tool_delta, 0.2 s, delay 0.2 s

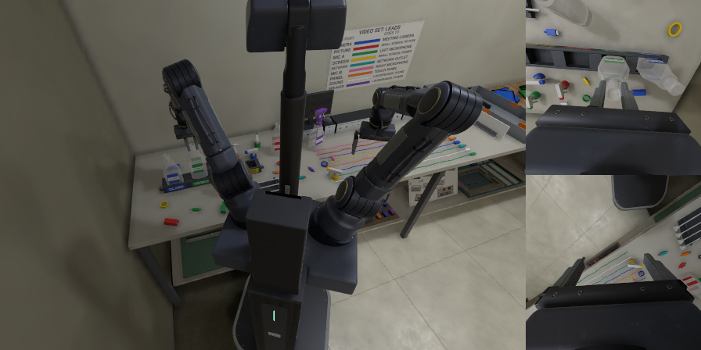R 385 651 798, 0 100 0, -97 0 24, 110. L -347 754 994, 0 100 2, -96 0 -27, 26. Base. Camera 970, -2 69 73, 100 3 0

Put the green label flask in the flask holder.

R500500500500500500500 L501499528500500500490 B500500500
